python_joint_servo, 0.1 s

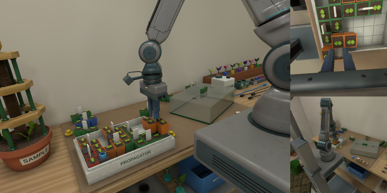R joints -16 25 21 130 -20 27 -35, 370 215 919, 1 0 -100, 100 -1 1, 17. Torso joints 557. Camera -148 527 1206, 83 -45 -34, -50 -86 -7
arm.servo_j([-0.288, 0.441, 0.368, 2.271, -0.354, 0.477, -0.618])
arm.gripper.move(0.017)
torso.move(0.557)

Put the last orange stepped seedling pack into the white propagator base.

arm.servo_j([-0.294, 0.463, 0.352, 2.273, -0.374, 0.453, -0.617])
arm.gripper.move(0.015)
